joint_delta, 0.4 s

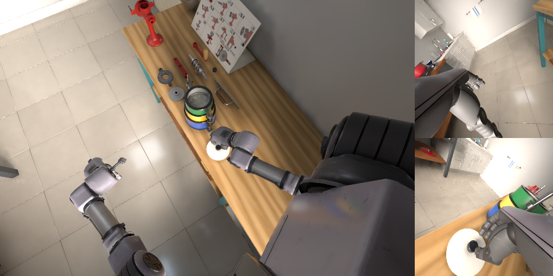R joints -28 6 99 -2 -35 11, 299 -312 75, 0 0 -100, 100 -9 0, 25, tips 15 27 124, 22 67 126, 5 67 125, -11 40 66, -27 38 59. L joints 30 -10 45 164 39 -169, 621 46 123, 0 0 -100, -100 0 0, 96, tips 15 12 123, 26 -105 124, 5 -106 125, -16 -106 122, -40 -102 103. Torso joints 746. Base. Camera 189 -45 971, 18 -28 -94, -84 -54 0

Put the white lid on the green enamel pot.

R504498485498511501501t501500500i500500500m500500500r500500501l500499500 L500500500501500500500 B500500500
